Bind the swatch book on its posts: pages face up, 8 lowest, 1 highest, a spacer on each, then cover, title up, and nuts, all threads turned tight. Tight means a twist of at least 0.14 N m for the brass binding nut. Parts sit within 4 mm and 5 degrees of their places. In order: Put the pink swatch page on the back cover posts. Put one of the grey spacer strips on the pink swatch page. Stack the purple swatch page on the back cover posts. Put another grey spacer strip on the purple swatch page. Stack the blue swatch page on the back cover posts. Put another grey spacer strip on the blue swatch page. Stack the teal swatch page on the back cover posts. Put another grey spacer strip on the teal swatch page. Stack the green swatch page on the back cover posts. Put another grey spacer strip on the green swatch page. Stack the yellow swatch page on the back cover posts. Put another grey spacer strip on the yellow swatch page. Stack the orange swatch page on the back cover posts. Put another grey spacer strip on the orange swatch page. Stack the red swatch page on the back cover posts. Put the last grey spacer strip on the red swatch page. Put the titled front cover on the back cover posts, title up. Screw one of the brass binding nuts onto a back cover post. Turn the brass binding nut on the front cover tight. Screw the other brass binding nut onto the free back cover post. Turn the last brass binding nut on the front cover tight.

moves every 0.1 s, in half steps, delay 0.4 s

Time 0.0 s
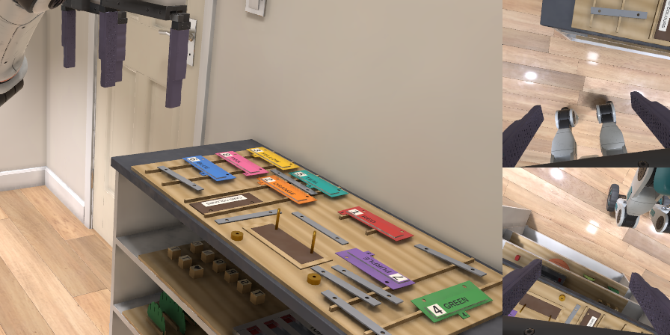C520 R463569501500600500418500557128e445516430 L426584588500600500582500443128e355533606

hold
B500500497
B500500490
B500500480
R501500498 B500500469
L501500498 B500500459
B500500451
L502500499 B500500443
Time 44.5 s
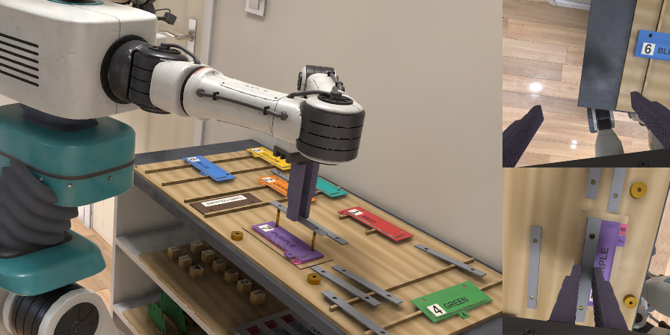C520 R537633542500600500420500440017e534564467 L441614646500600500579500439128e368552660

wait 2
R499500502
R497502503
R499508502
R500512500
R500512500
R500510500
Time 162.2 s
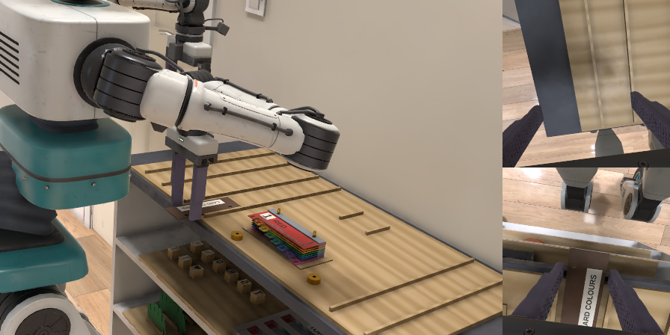C520 R481646565500600500441500581063e534584511 L471614634500600500559500419128e405552669

R500482500
R507462496500496500500
R520438489500486500500
R544434475500468500500
R572448457500444500500
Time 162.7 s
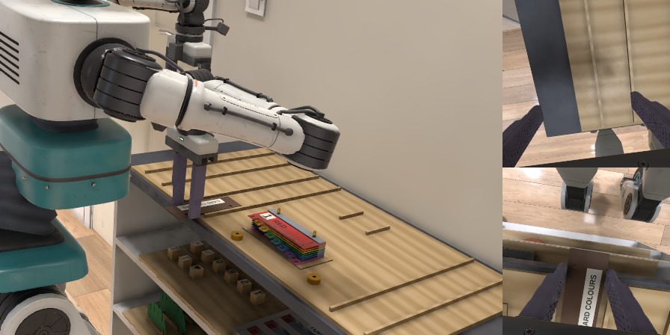C520 R481645565500600500441500581055e534584511 L471614634500600500559500419128e405552669

R592470444500428500500
R601488440498424499500
R601498438499422498500
R601502438499420498500
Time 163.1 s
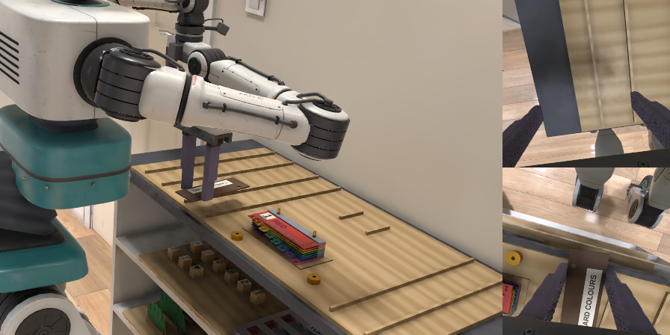C520 R488633561500600500427500568055e536577506 L471614634500600500559500419128e405552669

R601502438499420498500
R603502441501420498500
R598506441501422498500
R587510447499430498500
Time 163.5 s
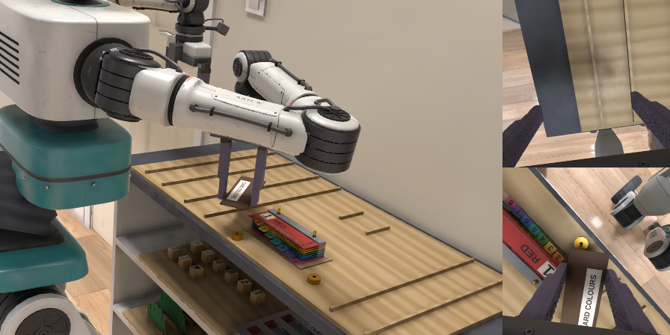C520 R510630548500600501401499517055e536572480 L471614634500600500559500419128e405552669

R569512458499444498500
R542510476501466498500
R517506490501486498500
hold
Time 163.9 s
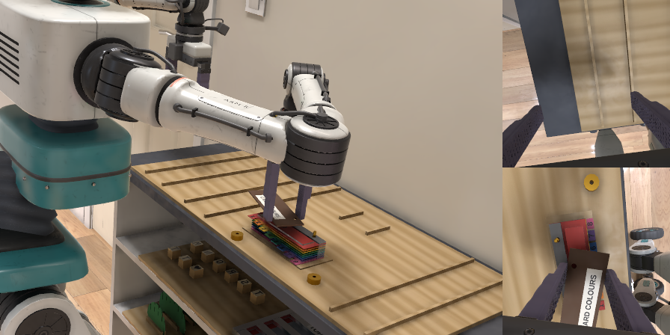C520 R532631535499600500408500460055e529570461 L471614634500600500559500419128e405552669

R500500500
hold
hold
hold
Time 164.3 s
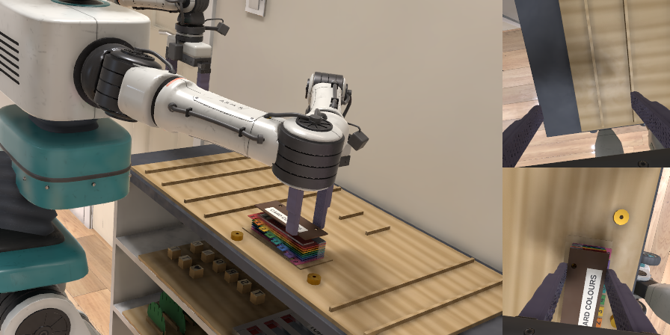C520 R540633530500600501419501441055e527570456 L471614634500600500559500419128e405552669

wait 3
R499500502496498501500
R499502504
R499506502e504492507
R498510499e500494500
R500510500500500500500
R500512500
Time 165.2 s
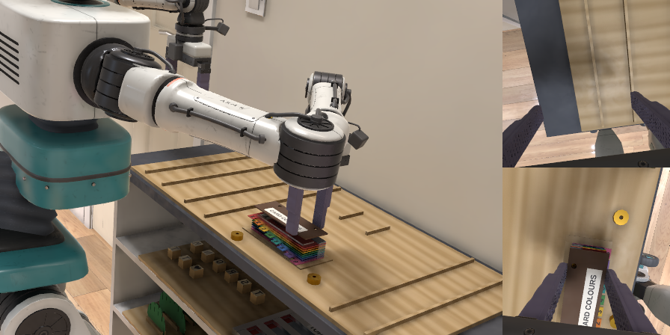C520 R540633530500600499420499440055e527570457 L471614634500600500559500419128e405552669

R500512500
hold
hold
R500500500
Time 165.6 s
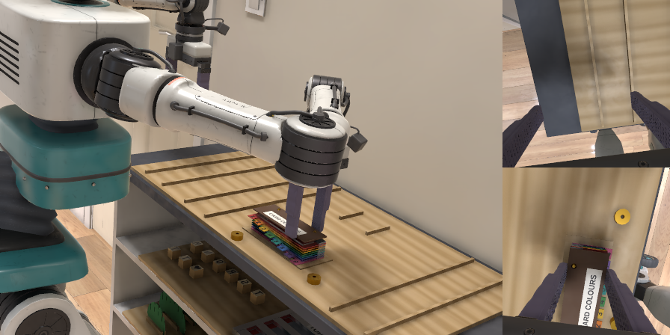C520 R540635530500600498420499440055e528569458 L471614634500600500559500419128e405552669

hold
R500500500500500500510
R500500500500500500508
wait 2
R500498500
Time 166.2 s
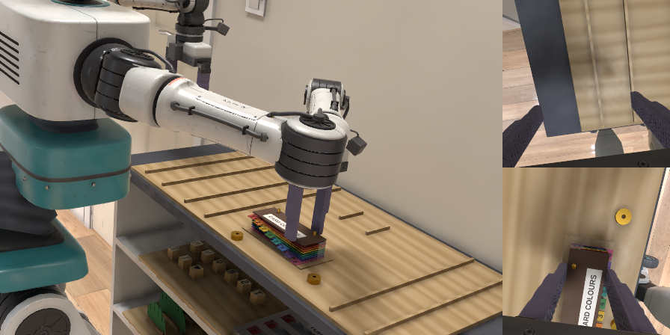C520 R540636530500600498420499440055e528570458 L471614634500600500559500419128e405552669

R500490500
R501480498500498500500
R501474488500490500500
R505472474500476500500
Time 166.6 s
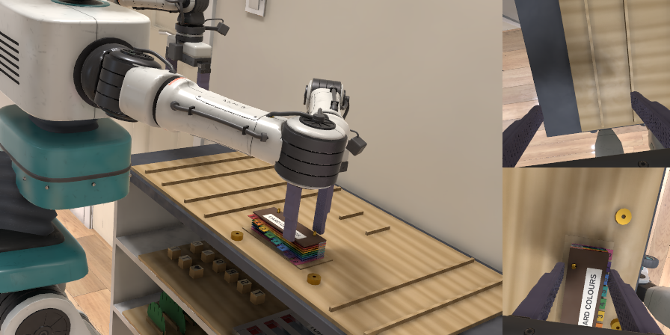C520 R540636530500600498420499440063e528570458 L471614634500600500559500419128e405552669

R510484449502452501500
R512502423501430502500
R513520412501422502500
R513530419502424501500
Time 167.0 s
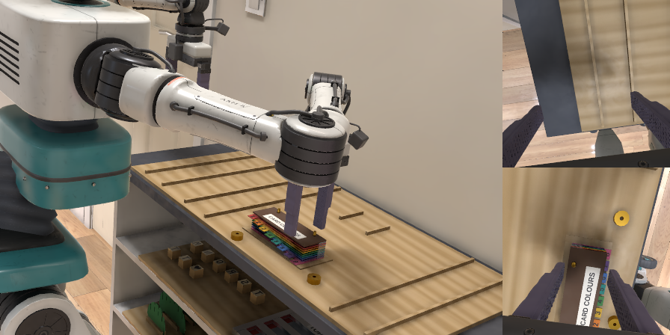C520 R540633529500600498422499438063e527569457 L471614634500600500559500419128e405552669

R509536442502444501500
R505538466500468500500
R502528486
R501514496
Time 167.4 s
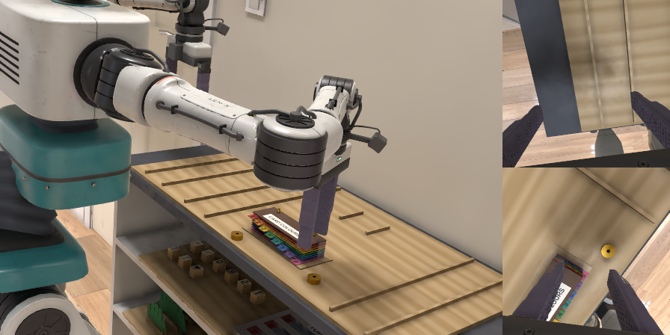C520 R543633514500600499458499409063e518566444 L471614634500600500559500419128e405553669

R500504500500500500500
hold
hold
hold
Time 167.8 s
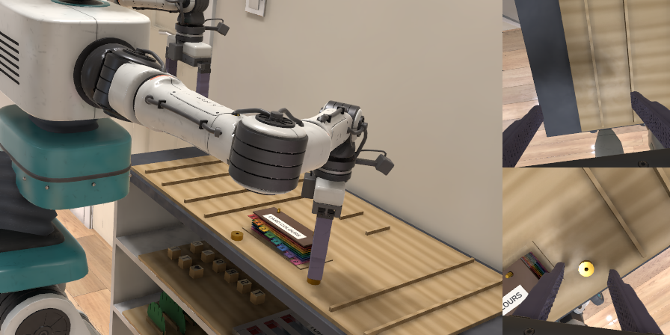C520 R544640506500600500485500401063e512565438 L471614634500600500559500419128e405553669

hold
R500508500500500500469
R500516500
R500520500
R500520500
R500516500
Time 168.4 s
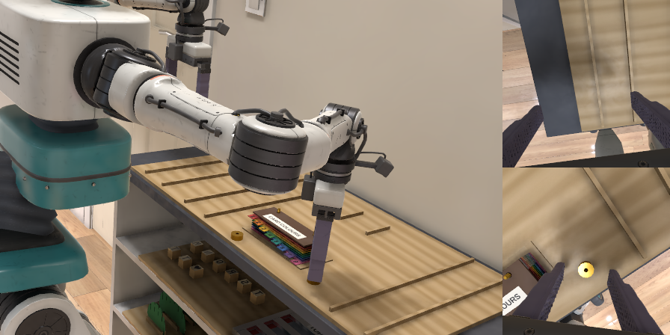C520 R544640506500600500485500401063e512565438 L471614634500600500559500419128e405552669

R500510500
hold
hold
hold
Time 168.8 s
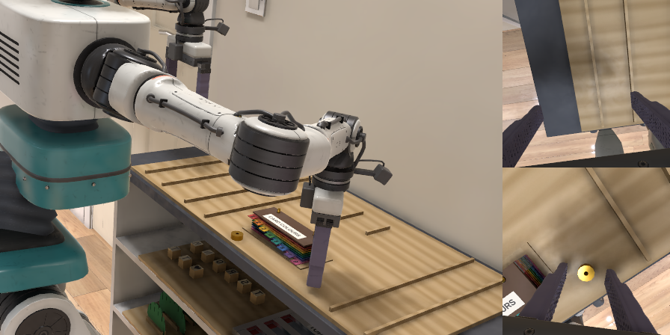C520 R544644506499600500485500401044e513566439 L471614634500600500559500419128e405552669

R500500500500500500486
hold
hold
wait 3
R499492502
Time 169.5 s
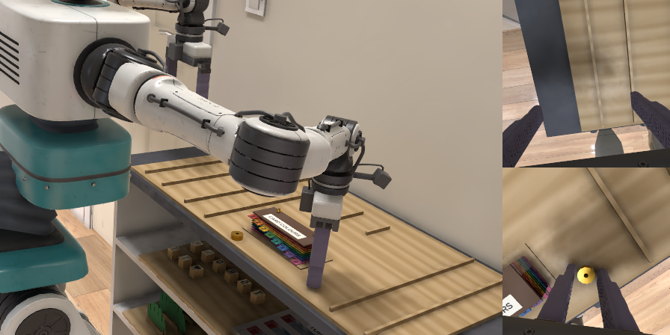C520 R544646506499600500485500401032e513566439 L471614634500600500559500419128e405552669

R499480502500498500493
R497460512501488498504
R490436528500472500500
R483434556500450500500
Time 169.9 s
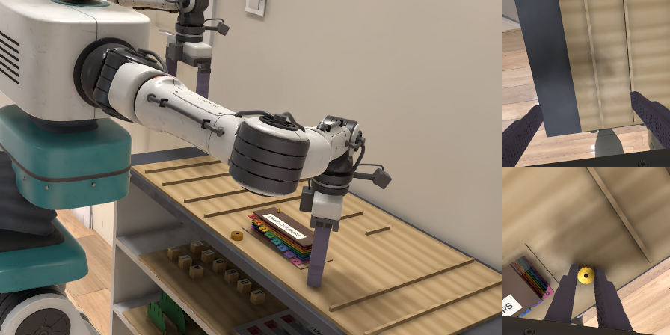C520 R544646506499600500485500401023e513566439 L471614634500600500559500419128e405552669

R476454583500426500500
R470476596498412501500e562510570
R469490599499408502500e559508580
R469498601500406500500e555510589
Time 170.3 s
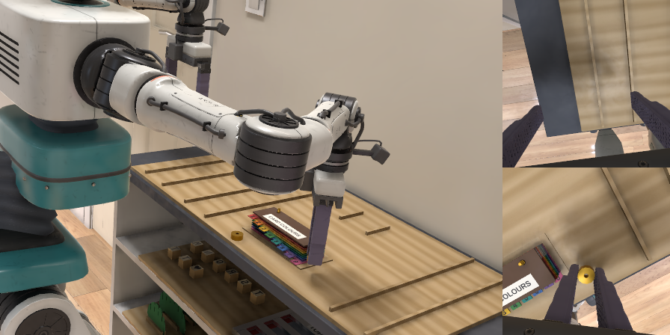C520 R543635510500600500501500400023e514566440 L471614634500600500559500419128e405552669

R469504601500406500500e548514592
R470506596502412501500e538510591
R473508584502422501500
R482508559502444501500
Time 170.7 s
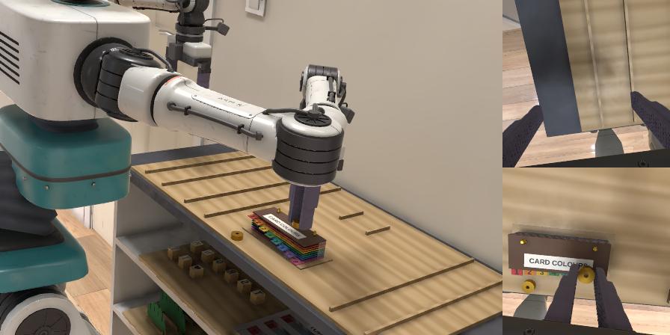C520 R536630531500600499563500422023e526568455 L471614634500600500559500419128e405552669

R490508530502470501500
R497506512502490501500
hold
R500500500500500500500
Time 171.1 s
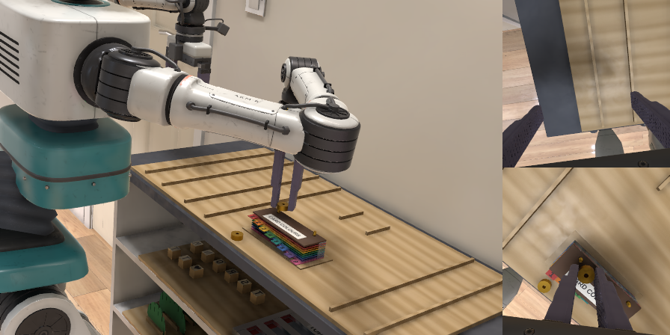C520 R530631551500600499597499475023e535570475 L471614634500600500559500419128e405552669

hold
hold
hold
hold
hold
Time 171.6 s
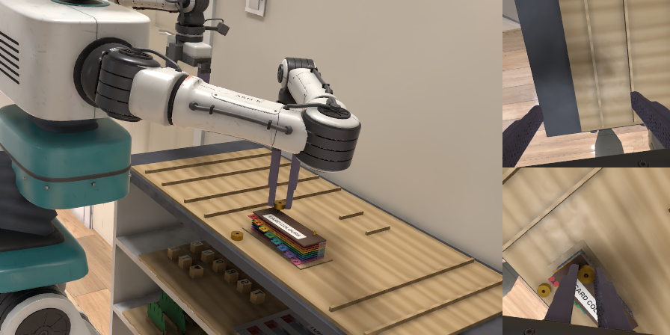C520 R529633554500600500599500483023e536571479 L471614634500600500559500419128e405552669

R500502500
R500506500
R500510500
R500512500
R500510500
R500500500
hold
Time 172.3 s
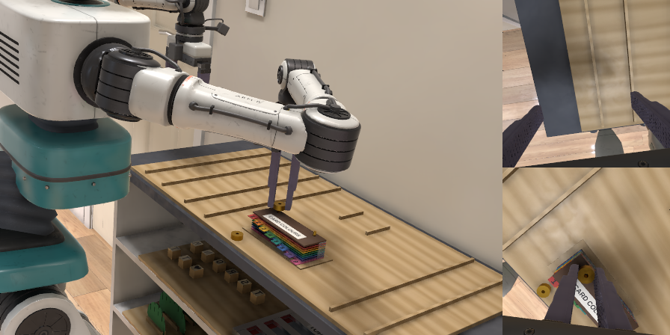C520 R529633553500600500599500483023e536571479 L471614634500600500559500419128e405552669

hold
hold
hold
hold
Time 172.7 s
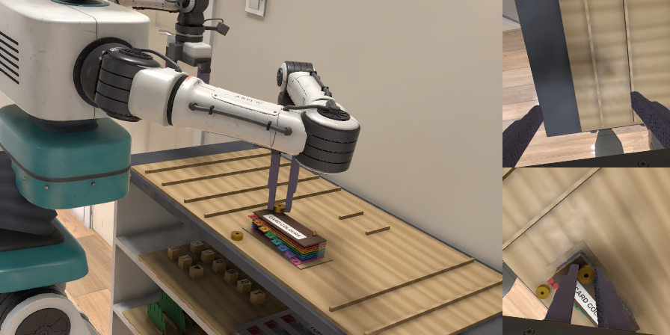C520 R529634553500600500599500483023e536572479 L471614634500600500559500419128e405552669

R500500500500548500500
R500500500500598500500
R500500500500616500500
R500500500500616500500
R500500500500616500500e500500500
R500500500500616500500
R500500500500616500500
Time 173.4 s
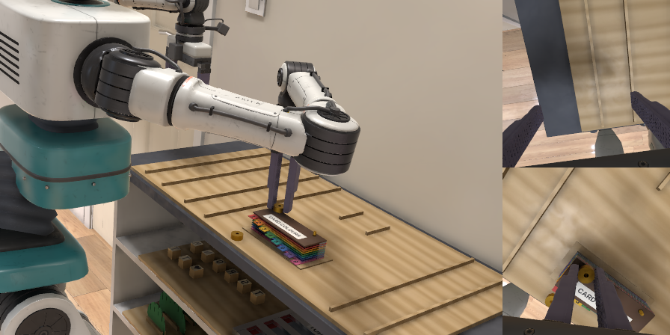C520 R529634553500600500586500449023e536573479 L471614634500600500559500419128e405552669

R500500500500616500500
R500500500500616500500
R500500500500616500500e500498500
R500500500500616500500
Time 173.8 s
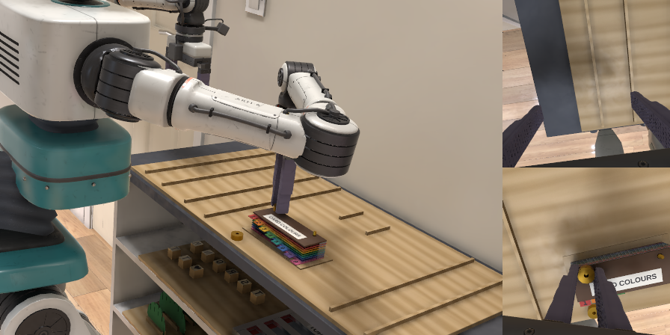C520 R529634553500600500515500401023e535573479 L471614634500600500559500419128e405553669

R500500500500616500500
R500500500500616500500
R500500500498616499500
R500500500500616500500
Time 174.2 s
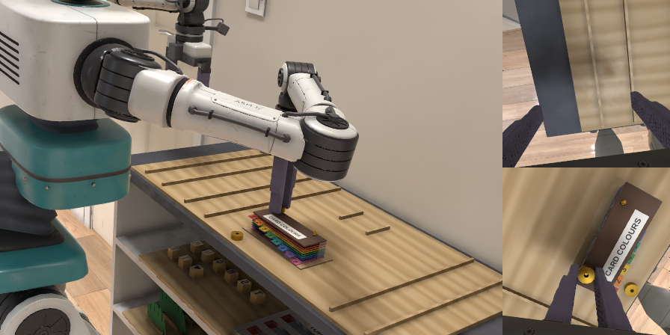C520 R529634553500600500433500426023e535574479 L471614634500600500559500419128e405553669

R500500500500616500500e500500500
R500500500500616500500
R500500500500616500500
R500500500500618500500
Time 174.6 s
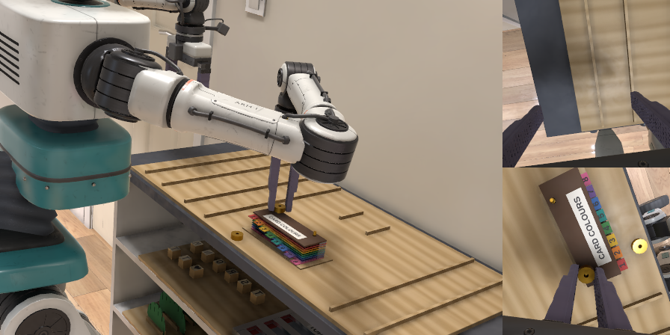C520 R529634553500600500400500504023e535576479 L471614634500600500559500419128e405553669

R500500500500618500500e500502500
R500500500500616500500
R500500500500616500500
R500500500500616500500
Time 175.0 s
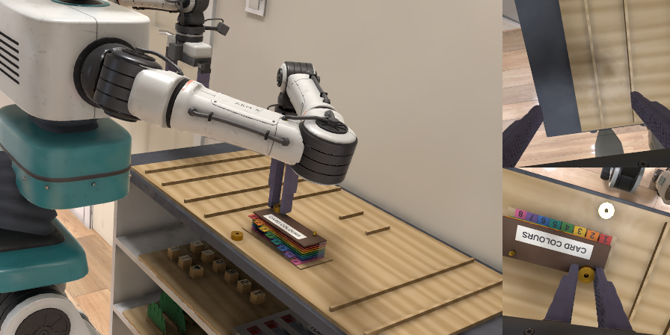C520 R529634553500600500440500580023e535576479 L471614634500600500559500419128e405552669

R500500500500616500500
R500502500500616500500e499504496
R500502500500608500500
R500500500500568500500
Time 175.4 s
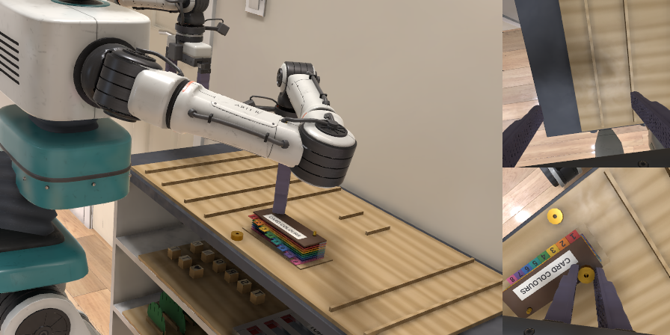C520 R529634553500600500524500597023e535578479 L471614634500600500559500419128e405552669

hold
hold
R500500500500500500500
R500502500500502500510
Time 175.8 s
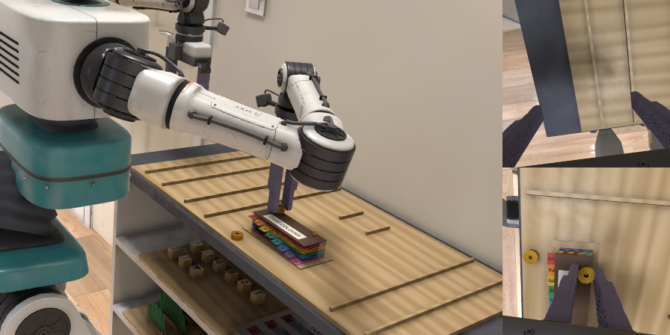C520 R529635553500600500589500545023e535579480 L471614634500600500559500419128e405552669

R500502500500502500509
hold
hold
R500500500500492500500
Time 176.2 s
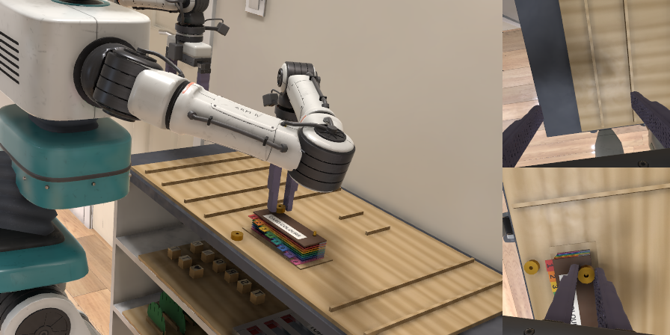C520 R529635553500600500594500535023e535579480 L471614634500600500559500419128e405552669

R500498500500452500500
R500498500500410500500
R500500500500392500500e502490494
R500500500500390500500
